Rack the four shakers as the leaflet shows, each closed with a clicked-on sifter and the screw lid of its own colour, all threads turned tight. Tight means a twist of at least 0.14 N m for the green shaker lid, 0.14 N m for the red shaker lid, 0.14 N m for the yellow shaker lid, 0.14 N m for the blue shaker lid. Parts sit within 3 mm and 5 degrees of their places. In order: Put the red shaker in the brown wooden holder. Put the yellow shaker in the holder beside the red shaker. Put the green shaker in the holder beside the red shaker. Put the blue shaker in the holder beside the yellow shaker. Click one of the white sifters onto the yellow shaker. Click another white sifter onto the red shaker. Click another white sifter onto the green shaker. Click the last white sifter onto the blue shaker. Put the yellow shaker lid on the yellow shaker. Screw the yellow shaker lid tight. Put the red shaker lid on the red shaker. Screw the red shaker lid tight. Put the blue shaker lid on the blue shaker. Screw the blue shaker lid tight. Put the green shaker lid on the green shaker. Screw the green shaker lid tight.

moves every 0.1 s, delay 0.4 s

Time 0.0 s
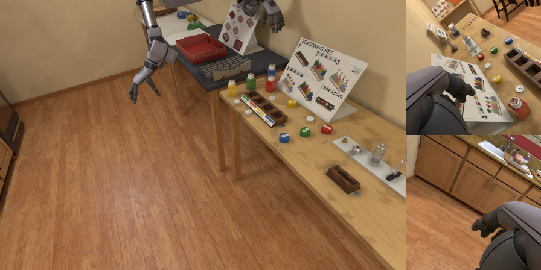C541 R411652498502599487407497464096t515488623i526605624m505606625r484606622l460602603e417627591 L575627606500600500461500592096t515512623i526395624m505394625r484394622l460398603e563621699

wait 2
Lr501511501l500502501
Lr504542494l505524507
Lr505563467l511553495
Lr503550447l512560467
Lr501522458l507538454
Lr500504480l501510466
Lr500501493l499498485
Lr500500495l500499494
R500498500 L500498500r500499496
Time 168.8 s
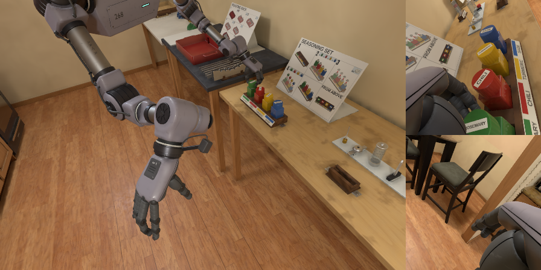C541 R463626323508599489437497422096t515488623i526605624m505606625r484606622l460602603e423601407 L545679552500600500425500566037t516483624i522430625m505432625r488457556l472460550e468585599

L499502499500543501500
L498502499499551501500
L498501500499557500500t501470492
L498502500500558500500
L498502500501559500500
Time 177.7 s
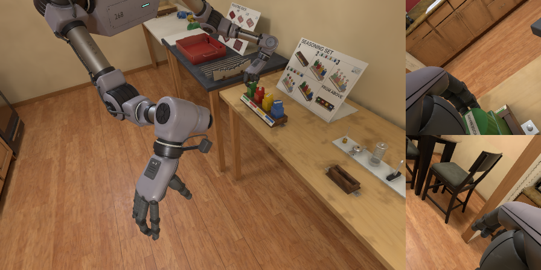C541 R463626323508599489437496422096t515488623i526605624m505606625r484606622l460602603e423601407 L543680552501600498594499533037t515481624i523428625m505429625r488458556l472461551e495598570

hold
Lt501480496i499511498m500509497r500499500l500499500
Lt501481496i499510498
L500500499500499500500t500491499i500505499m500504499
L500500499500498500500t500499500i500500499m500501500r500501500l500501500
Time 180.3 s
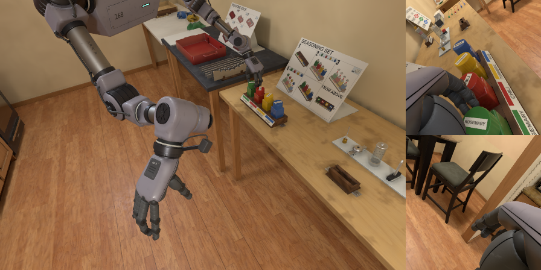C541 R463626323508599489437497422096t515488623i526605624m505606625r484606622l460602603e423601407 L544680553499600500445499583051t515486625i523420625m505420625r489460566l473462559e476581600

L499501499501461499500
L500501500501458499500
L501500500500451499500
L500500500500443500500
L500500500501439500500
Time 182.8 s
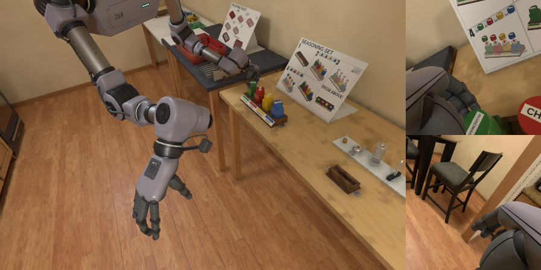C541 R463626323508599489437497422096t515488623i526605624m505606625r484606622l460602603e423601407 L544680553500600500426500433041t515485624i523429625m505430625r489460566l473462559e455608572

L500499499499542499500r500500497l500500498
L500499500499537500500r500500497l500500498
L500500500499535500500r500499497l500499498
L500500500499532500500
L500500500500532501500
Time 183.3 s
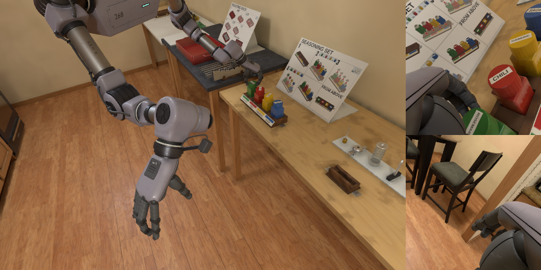C541 R463626323508599489437497422096t515488623i526605624m505606625r484606622l460602603e423601407 L544681552500600501403500523037t515481624i523429625m505430625r489460562l473462556e457594592

L500500500500531501500t503471492i499515496r500499498l500499498
L499500500500533501500
L499500500500535501500
L500500500500537500500r500499499l500499499
L499500500500543501500
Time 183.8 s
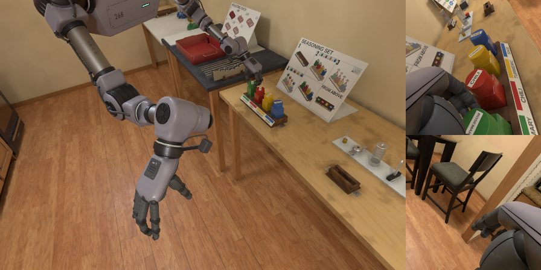C541 R463626323508599489437497422096t515488623i526605624m505606625r484606622l460602603e423601407 L544681552501600500434500575037t514482624i523429625m505431625r488459558l473461553e471583599

L499500500500551501500
L500500500500557501500
L499500500500559501500
L499500500501549501500
L499500500501531501500
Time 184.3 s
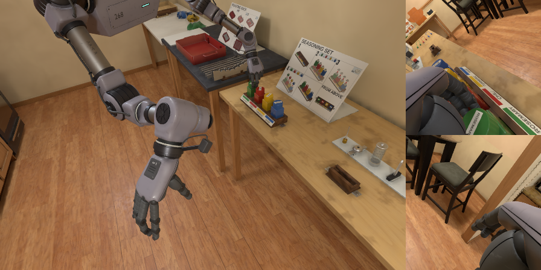C541 R463626323508599489437497422096t515488623i526605624m505606625r484606622l460602603e423601407 L544681552501600500493500600037t515482624i523429625m505431625r488457556l472460551e484582596

L500500501502519501500
L500500501502515501500
L500500500501514501500
L500500500501514500500
L500500500501514500500
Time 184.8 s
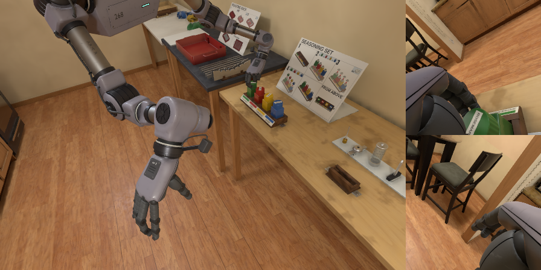C541 R463626323508599489437496422096t515488623i526605624m505606625r484606622l460602603e423601407 L543681552501600498571501570037t515482624i523429625m505431625r488457556l472460551e494594577

L500500500501514500500
L500500501500514500500
L500500500500514500500
L500500501500514500500t500471492i499516496m500513496
L500500501501515500500
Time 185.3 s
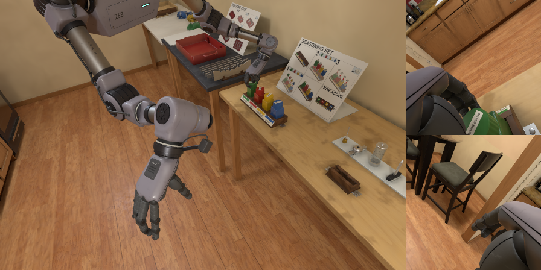C541 R463626323508599489437497422096t515488623i526605624m505606625r484606622l460602603e423601407 L543681552500600499587500549037t515482624i523429625m505431625r488457556l472460551e496597570

L500500501500496500500t496472492
Lt493472492
hold
hold
hold
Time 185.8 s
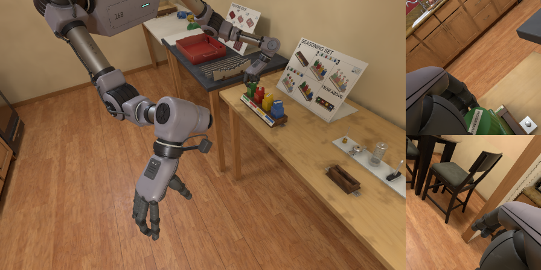C541 R463626323508599489437497422096t515488623i526605624m505606625r484606622l460602603e423601407 L543681552500600499597500526036t521481624i523428626m505432625r488457556l472460551e496600565

L500499501t497483497i499510498m500508498
Lt500497500i500502500m500502500
L500499500t500501500i500499500m500499500
L500499500
Lt499500500i500499500
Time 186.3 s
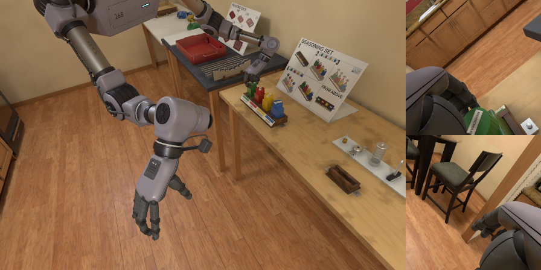C541 R463626323508599489437497422096t515488623i526605624m505606625r484606622l460602603e423601407 L543681552500600499594500535037t517481624i523428626m505431626r488457556l472460551e496599567

Lt499500500m500499500
Lt499503500i500496500m500496500
Lt498501499i500499499m500495499r500501503l500501503
L500491500501500499500t499503500i500497500m500492499r500502504
L500480500501500497500t499504500i501495500m500492500r500501505l501502505
L499468501501500494500t499507500i501491500m500492500r500501506l500501504
L498459500501500492500t499509500i501490500m500491500r500501505l500501504
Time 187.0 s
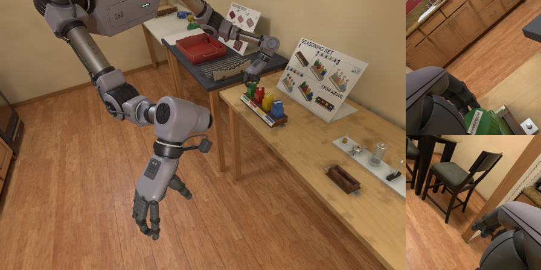C541 R463626323508599489437497422096t515488623i526605624m505606625r484606622l460602603e423601407 L543680552500600499594500534044t517485625i523424626m505427626r488457556l472460551e496599567

L494455499502500492500t499508500i501491500m500492500r500501504l500501503
L490455496502500492500t499504500m500495500
L479464491501500491500i500498500
L468477487501500492500r500500501l500500501
L463492485500500495500
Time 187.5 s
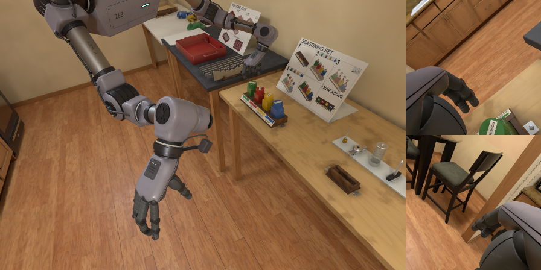C541 R463626323508599489437497422096t515488623i526605624m505606625r484606622l460602603e423601407 L543666552510599502594490534064t515493624i524414626m505414625r489460564l473462557e493591582

L468505486499500497500
L481509491
L492505496
hold
hold
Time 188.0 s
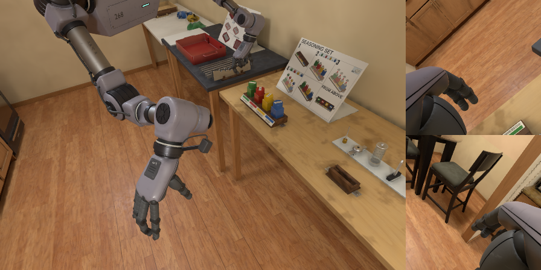C541 R463626323508599489437497422096t515488623i526605624m505606625r484606622l460602603e423601407 L530653547523597505591476533070t515496624i524411626m505411625r489460566l473463559e495564601

hold
hold
hold
hold
hold
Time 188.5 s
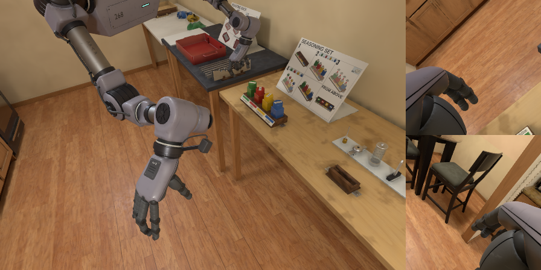C541 R463626323508599489437497422096t515488623i526605624m505606625r484606622l460602603e423601407 L527655545524597504591476533070t515496624i524411626m505411625r489460566l473463559e491567602

hold
hold
hold
hold
hold
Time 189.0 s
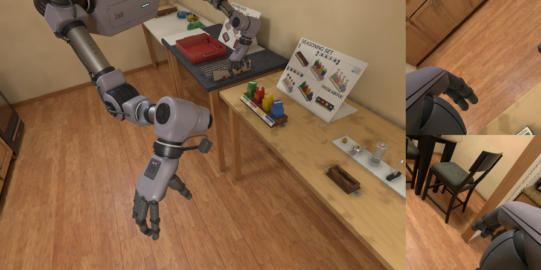C541 R463626323508599489437497422096t515488623i526605624m505606625r484606622l460602603e423601407 L527655545524597504591476533070t515496624i524411626m505411625r489460566l473463559e491567602

hold
hold
hold
hold
hold
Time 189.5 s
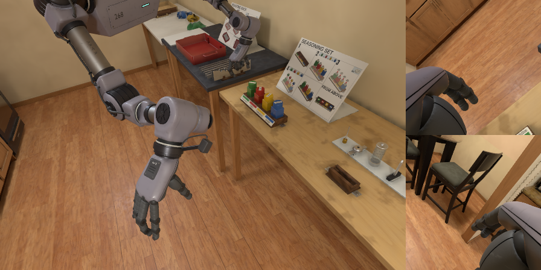C541 R463626323508599489437497422096t515488623i526605624m505606625r484606622l460602603e423601407 L527655545524597504591476533070t515496624i524411626m505411625r489460566l473463559e491567602

done
